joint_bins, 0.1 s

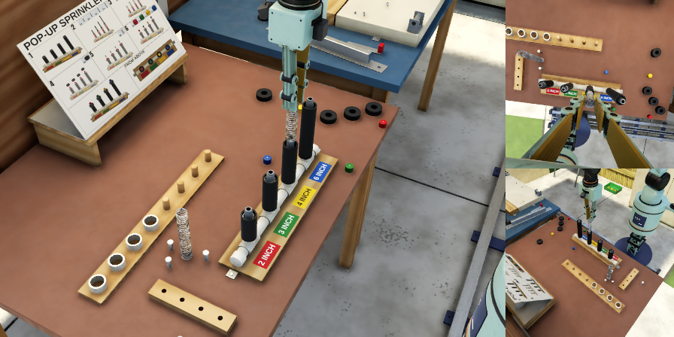R joints 13 24 114 0 42 -12, 668 -147 320, 0 0 -100, -1 -100 0, 26. Torso joints 165. Camera 251 834 1109, 34 -64 -69, -88 -47 0

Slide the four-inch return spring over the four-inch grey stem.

128 129 128 128 127 128 34 128
